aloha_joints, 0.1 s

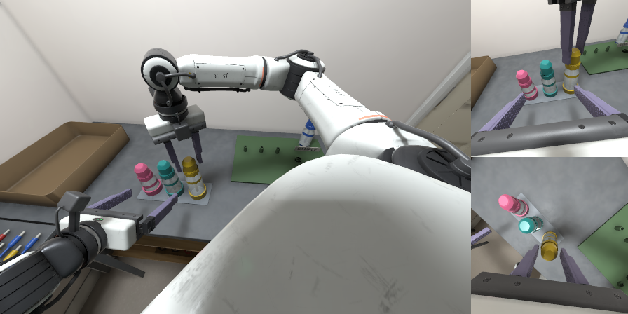R joints 93 46 -85 105 -86 96 -106, 450 -200 173, 1 0 -100, -25 -97 -1, 55. L joints 78 35 -97 123 -150 43 -123, 457 -65 135, 48 -66 -57, -81 -59 0, 128. Torso joints 377. Base. Head -47 45. Camera 125 -59 527, 48 -51 -71, -73 -68 0
[1.358, 0.612, -1.698, 2.140, -2.619, 0.752, -2.144, 1.00, 1.625, 0.796, -1.477, 1.839, -1.509, 1.679, -1.842, 0.43, 0.377, 0.000, 0.000, 0.000, -0.822, 0.793]

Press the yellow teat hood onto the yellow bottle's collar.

[1.357, 0.612, -1.698, 2.140, -2.619, 0.752, -2.144, 1.00, 1.625, 0.796, -1.477, 1.839, -1.508, 1.679, -1.842, 0.43, 0.377, 0.000, 0.000, 0.000, -0.820, 0.793]
